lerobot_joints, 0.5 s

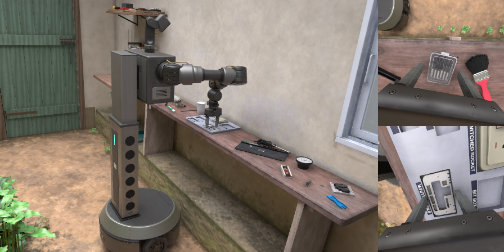R joints 91 22 -113 114 -69 -8 90, 439 -157 837, 0 0 -100, 100 1 0, 68. L joints 100 73 -126 78 -65 8 -97, 420 649 841, 0 -1 -100, 21 98 -1, 84. Torso joints 729. Base. Camera -750 -1729 1516, 51 79 -33, 85 -52 6
{"right_j1.pos": 91.2, "right_j2.pos": 21.9, "right_j3.pos": -113.0, "right_j4.pos": 113.9, "right_j5.pos": -68.6, "right_j6.pos": -7.7, "right_j7.pos": 89.9, "right_grip.pos": 62, "left_j1.pos": 99.9, "left_j2.pos": 73.0, "left_j3.pos": -125.7, "left_j4.pos": 77.8, "left_j5.pos": -65.0, "left_j6.pos": 8.5, "left_j7.pos": -96.6, "left_grip.pos": 76, "t1.pos": 728.9, "forward.pos": 0.0, "left.pos": 0.0, "turn_left.pos": 0.0}

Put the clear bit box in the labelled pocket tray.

{"right_j1.pos": 91.1, "right_j2.pos": 21.9, "right_j3.pos": -113.0, "right_j4.pos": 113.8, "right_j5.pos": -68.6, "right_j6.pos": -7.7, "right_j7.pos": 89.9, "right_grip.pos": 62, "left_j1.pos": 95.6, "left_j2.pos": 73.1, "left_j3.pos": -121.9, "left_j4.pos": 77.1, "left_j5.pos": -64.1, "left_j6.pos": 7.5, "left_j7.pos": -97.2, "left_grip.pos": 76, "t1.pos": 729.3, "forward.pos": -0.1, "left.pos": 0.0, "turn_left.pos": 0.0}
